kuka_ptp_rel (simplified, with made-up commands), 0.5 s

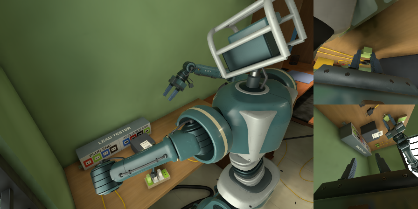R joints 73 33 -64 101 -90 65 -16, 485 10 301, 14 69 -71, -98 19 0, 54. L joints 58 67 -109 117 -142 14 16, 353 178 17, 34 -58 -74, 86 51 0, 27. Torso joints 453. Base. Camera -216 539 814, 71 -45 -54, -58 -81 -9

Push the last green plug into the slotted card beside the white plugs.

R: PTP_REL {A1 0.06, A2 -0.04, A3 0.04, A4 -0.11, A5 0.08, A6 0.07, A7 -0.04}
L: PTP_REL {A1 24.85, A2 0.80, A3 -8.87, A4 13.61, A5 23.13, A6 27.01, A7 -12.86}
L: GRIP(0.0)
